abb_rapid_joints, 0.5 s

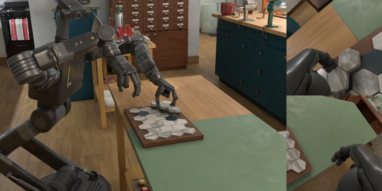R joints 151 62 -114 110 82 -93 74, 499 -348 221, 0 1 -100, 85 -53 0, 65, tips 15 7 124, 24 87 125, 6 87 125, -10 40 66, -22 39 59. L joints 112 2 -97 76 70 -90 102, 588 -52 53, -7 -8 -99, -88 -46 10, 46, tips 15 -17 124, 23 -78 126, 6 -78 125, -10 -43 56, -22 -42 51. Torso joints 156. Base. Camera 835 -1503 640, -22 91 -34, 97 22 -3
T_ROB_R: MoveAbsJ [151.4,62.4,-113.7,110.5,81.6,-92.6,73.7], vmax, fine, tool0;
T_ROB_R: g_MoveTo 64.8;
T_ROB_R: Set_thumb [15.3,7.0,124.4];
T_ROB_R: Set_index [23.6,86.7,125.3];
T_ROB_R: Set_middle [6.3,86.8,125.3];
T_ROB_R: Set_ring [-10.0,40.2,66.0];
T_ROB_R: Set_little [-21.5,38.9,59.3];
T_ROB_L: MoveAbsJ [111.9,1.8,-97.4,75.8,70.2,-89.8,102.4], vmax, fine, tool0;
T_ROB_L: g_MoveTo 46.3;
T_ROB_L: Set_thumb [15.4,-16.7,124.4];
T_ROB_L: Set_index [23.4,-78.0,125.5];
T_ROB_L: Set_middle [5.8,-78.0,125.0];
T_ROB_L: Set_ring [-9.9,-43.3,56.3];
T_ROB_L: Set_little [-21.7,-41.7,51.3];
Set_torso [155.6];
Set_base [0.0,0.0,0.0];

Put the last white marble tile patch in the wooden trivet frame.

T_ROB_R: g_MoveTo 64.7;
T_ROB_R: Set_thumb [15.3,6.8,124.3];
T_ROB_R: Set_index [23.5,86.2,125.4];
T_ROB_R: Set_middle [6.3,87.0,125.7];
T_ROB_R: Set_ring [-10.1,40.2,66.1];
T_ROB_R: Set_little [-20.9,39.0,58.8];
T_ROB_L: MoveAbsJ [110.7,1.8,-98.0,76.0,69.3,-89.3,102.9], vmax, fine, tool0;
T_ROB_L: g_MoveTo 31.4;
T_ROB_L: Set_thumb [18.1,-49.6,115.2];
T_ROB_L: Set_index [22.5,-60.7,122.2];
T_ROB_L: Set_middle [5.4,-61.8,120.1];
T_ROB_L: Set_ring [-10.0,-43.5,56.2];
T_ROB_L: Set_little [-21.3,-41.5,51.5];
